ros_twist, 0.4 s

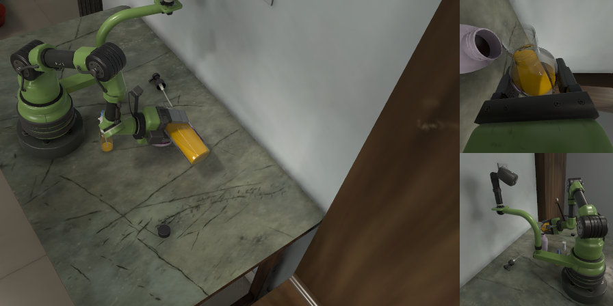R 249 257 135, 23 93 -30, 18 27 95, 63. Camera 933 -220 1067, -45 45 -77, 59 80 12

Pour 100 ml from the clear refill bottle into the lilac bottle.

twist: {linear: {x: 0.003, y: 0.001, z: 0.005}, angular: {x: 0.03, y: -0.32, z: 0.00}}
gripper: {position: 0.054}
